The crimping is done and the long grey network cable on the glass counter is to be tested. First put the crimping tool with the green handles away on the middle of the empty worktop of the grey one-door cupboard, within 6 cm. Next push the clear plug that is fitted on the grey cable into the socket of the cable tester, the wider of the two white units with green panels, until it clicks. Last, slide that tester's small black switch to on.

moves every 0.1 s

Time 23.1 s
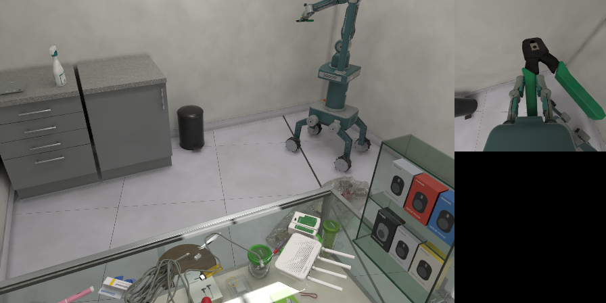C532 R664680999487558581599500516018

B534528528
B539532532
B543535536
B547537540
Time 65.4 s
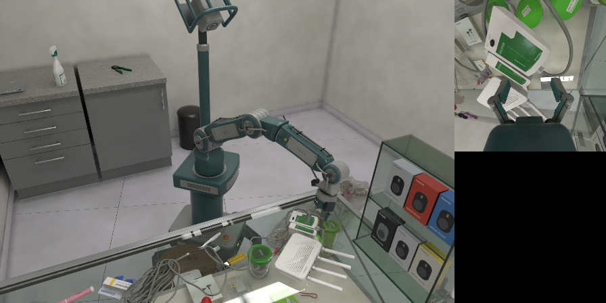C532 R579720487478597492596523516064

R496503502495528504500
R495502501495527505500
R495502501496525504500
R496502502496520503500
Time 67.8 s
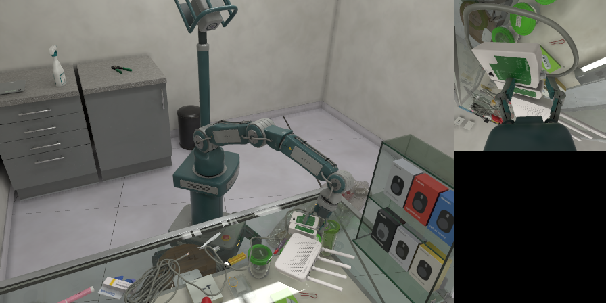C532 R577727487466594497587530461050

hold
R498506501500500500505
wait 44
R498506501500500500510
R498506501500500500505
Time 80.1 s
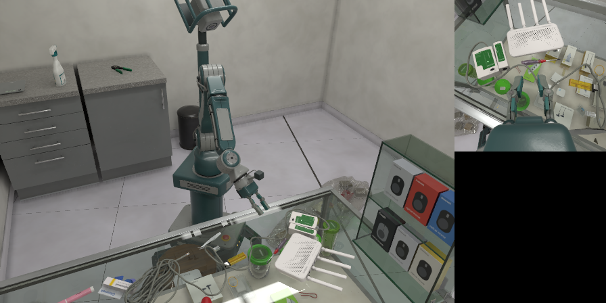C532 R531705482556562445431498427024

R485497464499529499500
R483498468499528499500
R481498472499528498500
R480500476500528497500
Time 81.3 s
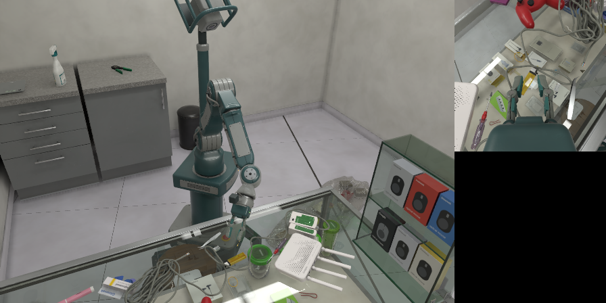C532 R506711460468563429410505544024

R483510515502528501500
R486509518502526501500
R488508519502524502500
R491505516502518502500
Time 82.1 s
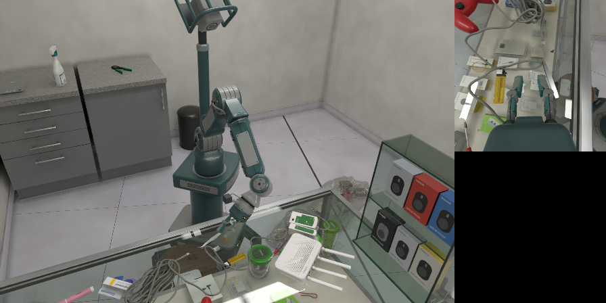C532 R498717469437564456443500582024

hold
hold
hold
hold
R499498502
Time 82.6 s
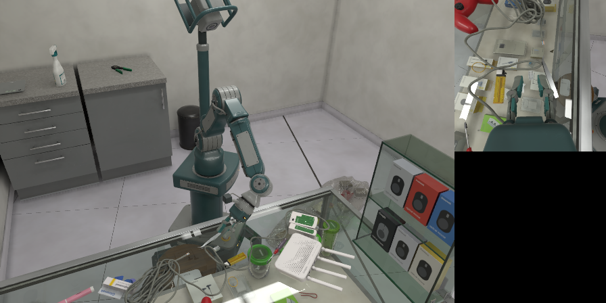C532 R498717469437564456443500582024

hold
hold
hold
R496508498500501500500
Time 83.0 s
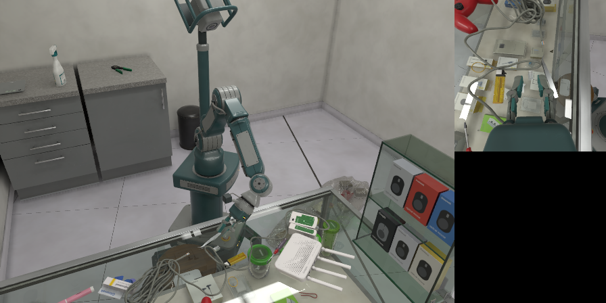C532 R498717469437564456443500582024

R492518495
R491521494500501500500
R492519495500501500500
R493516496
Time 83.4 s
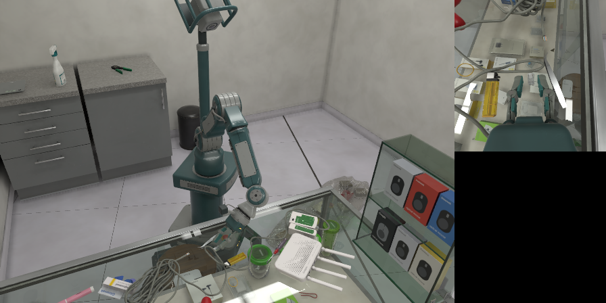C532 R495727466436564458445500583024

R495512498
R498505500
hold
hold
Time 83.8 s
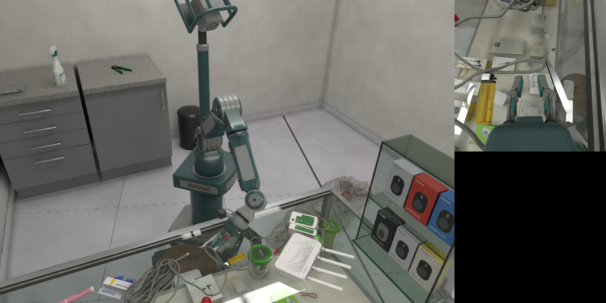C532 R494730466436564458444500583024

R500498502500500500476
hold
hold
hold
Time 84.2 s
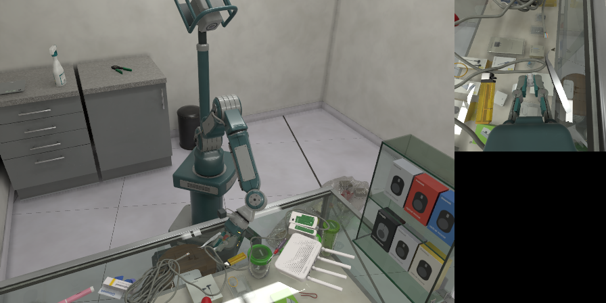C532 R494730466436564458444499583011

hold
hold
R499498501
hold
hold
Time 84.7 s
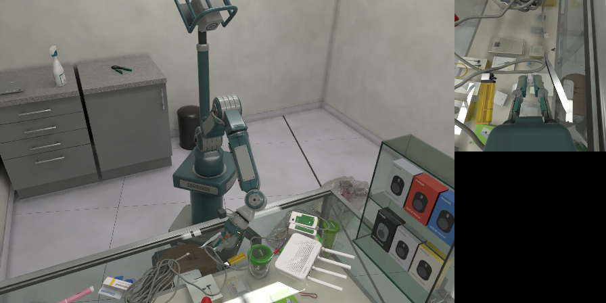C532 R494730466436564458444499583011

hold
R500488501
R499478501
R494473498500499500500
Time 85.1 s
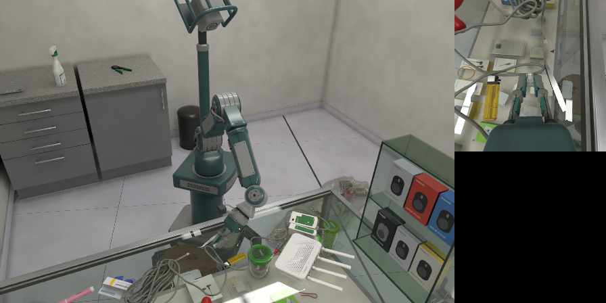C532 R494724465436564458444499583011

R487475494500498500500
R477483488500496500500
R469493483500494500500
R470502483499494500500
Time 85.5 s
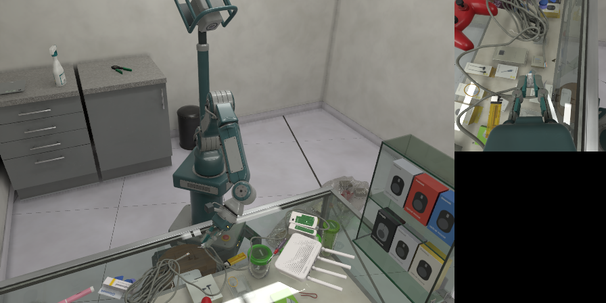C532 R483719459439565454439499579011

R476510487499496500500
R487517493500498500500
R496520499
R499517502
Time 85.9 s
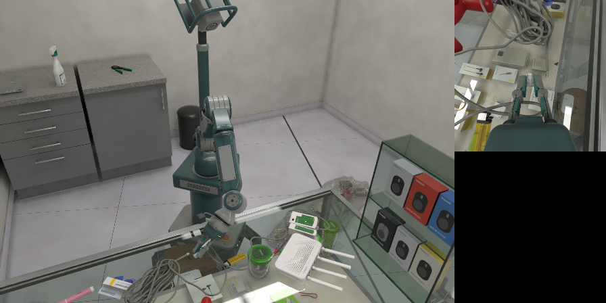C532 R478727456441565452437499577011

R500511502499499500510
R500505501
R500500501500500500500
hold
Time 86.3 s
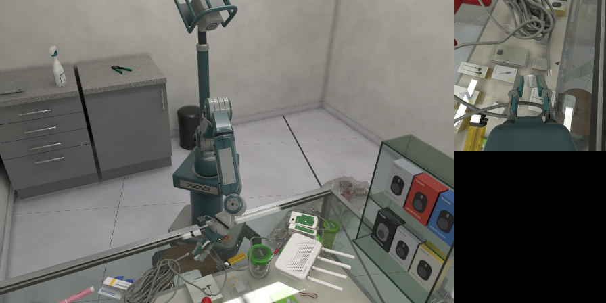C532 R478730456441564451436500577021

hold
hold
R500489502
R502479502500500500517
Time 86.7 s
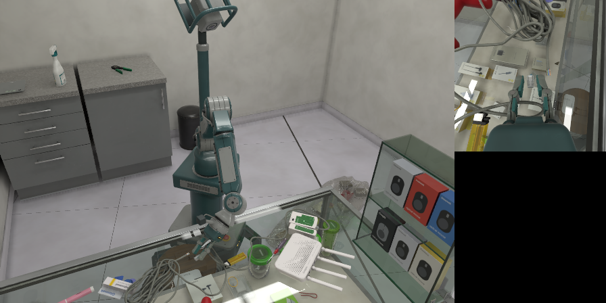C532 R478727456441564451436500577021

R508473502500501500500
R515473502500503500500
R526476501500506500500
R537482500500507500500
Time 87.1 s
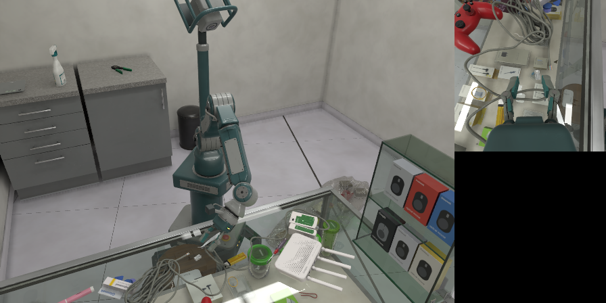C532 R488717456438564455441500581038

R542489500500506500500
R540495500500505500500
R538501500
R535504500500501500500
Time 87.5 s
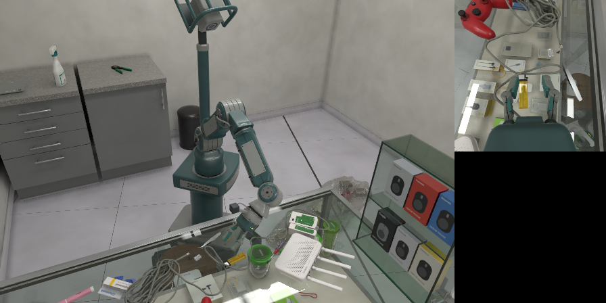C532 R504715456435564459446499584038

R526503501
R516502501
R508500501
hold
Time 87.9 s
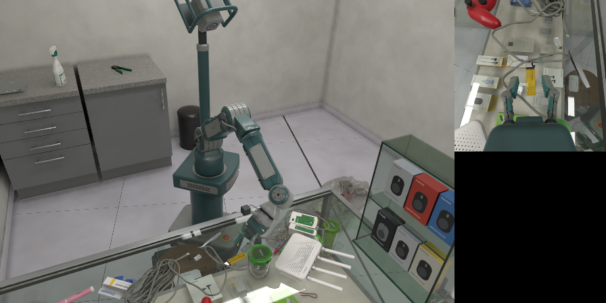C532 R512717456435564459446499584038

hold
hold
R496508499
R493519497499500499500
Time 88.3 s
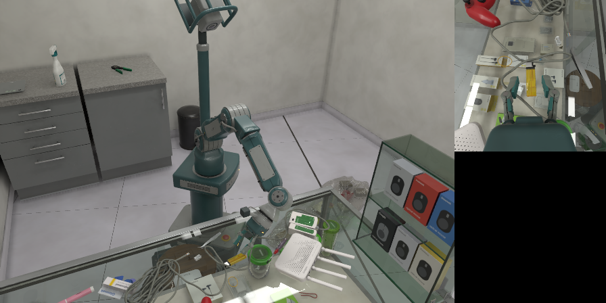C532 R511720455435564459446500584038

R493521497
R494517498
R495514499
R496511500
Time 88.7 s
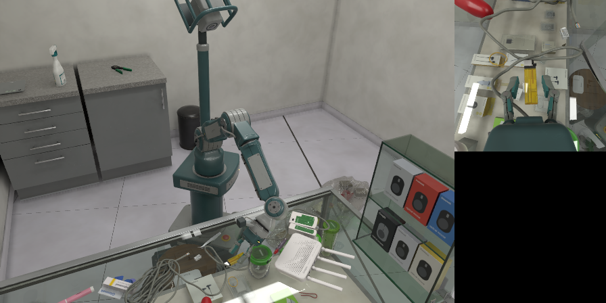C532 R509729454436564459446500584038

hold
R500500501
R500498501
R500498501500500500477
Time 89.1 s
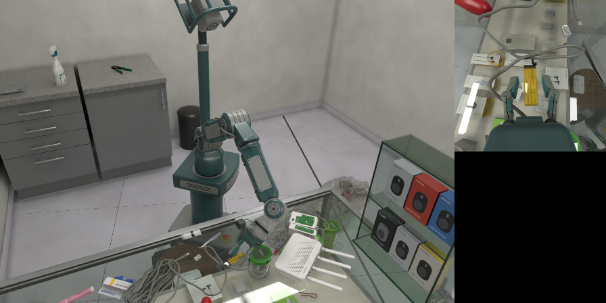C532 R509730453436564459446500584038

hold
hold
hold
hold
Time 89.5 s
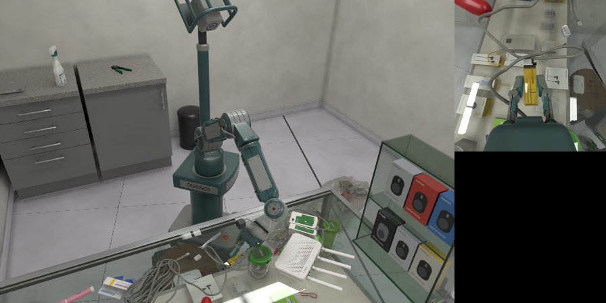C532 R509729453436564459446500584021

hold
R503491504
R507483507500500500490
R505474505
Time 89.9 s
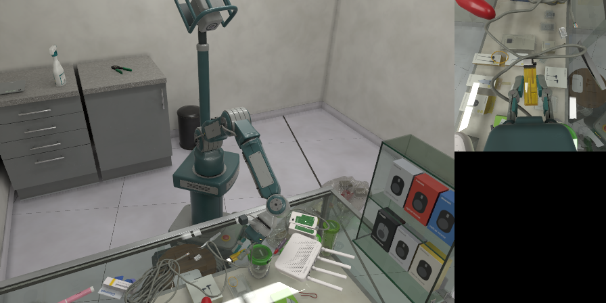C532 R511725455436564459446500584021

R496470500
R481476490
R468486482
R461495477
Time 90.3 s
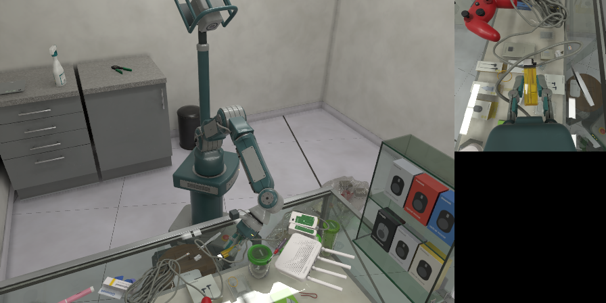C532 R501717449436565459446500584020

R460499477
R467505481
R476513486
R487519493
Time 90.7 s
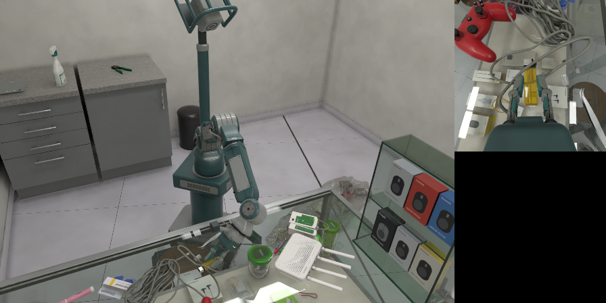C532 R489720441436565459446500584020

R495522499
R499518502
R500512502500500500517
R500505501
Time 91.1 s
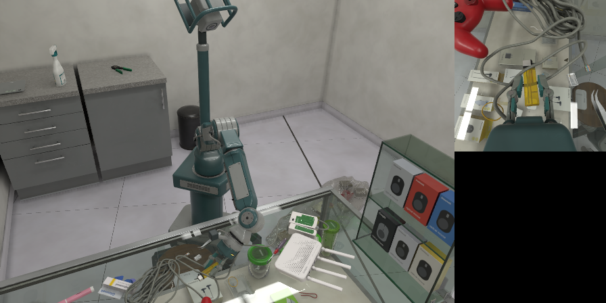C532 R488729441435564459446500584029

hold
R499500502
hold
hold
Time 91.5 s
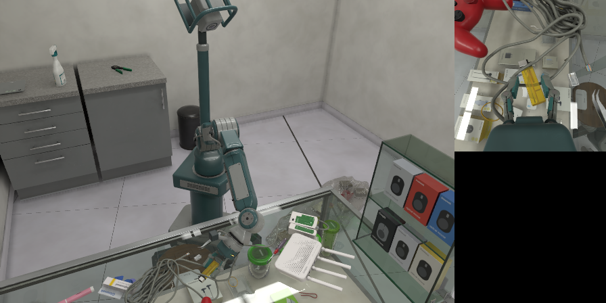C532 R488729441436564459446500584037

R501491503
R503481505500500500532
R505474508499499500500
R506472513499498500500
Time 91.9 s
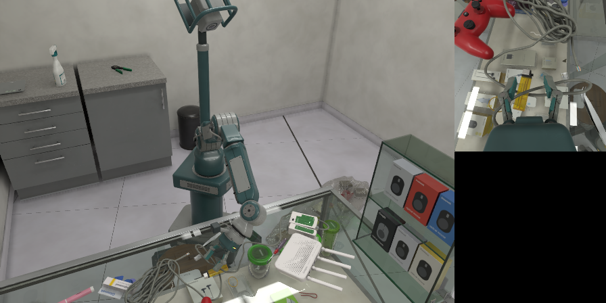C532 R490721443436564458445501584051

R507470523499496501500
R507469531499493502500
R508469536499492502500
R508471538498492502500
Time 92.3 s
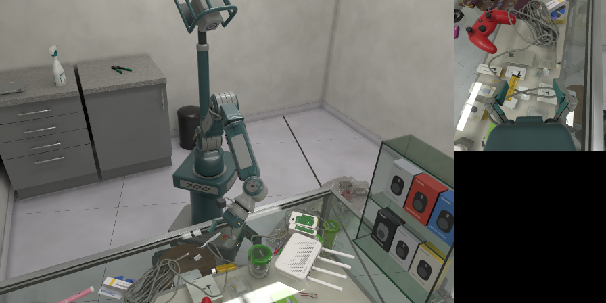C532 R494709457439561450437500577070

R507473536498493502500
R506476531499494501500
R504482523500496501500
R502488515500497501500
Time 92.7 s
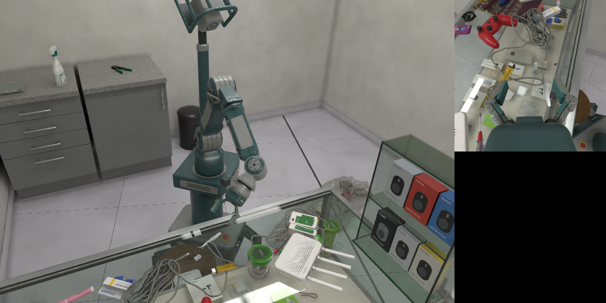C532 R496700469442559443430500572070

R500494507
hold
hold
R500498501
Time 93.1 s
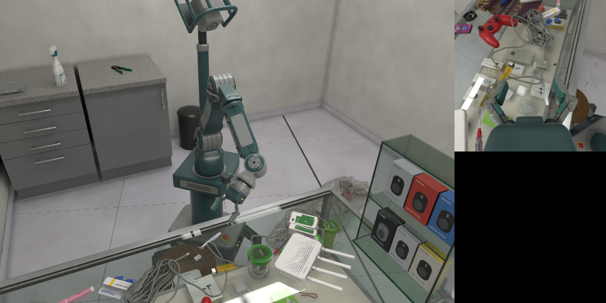C532 R496699469443559443429500571070

hold
hold
hold
hold
hold
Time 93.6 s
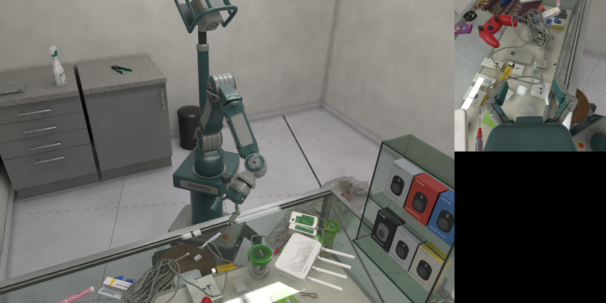C532 R496699469443559443430500571070

hold
hold
hold
hold
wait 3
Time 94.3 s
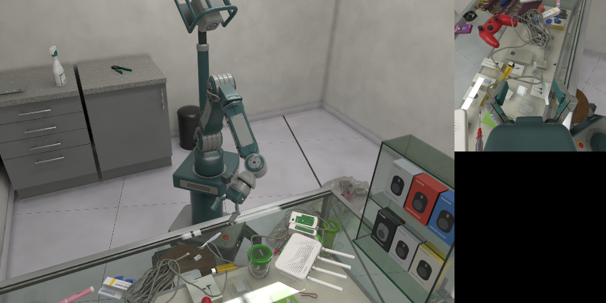C532 R496699469443559443430500571070

done
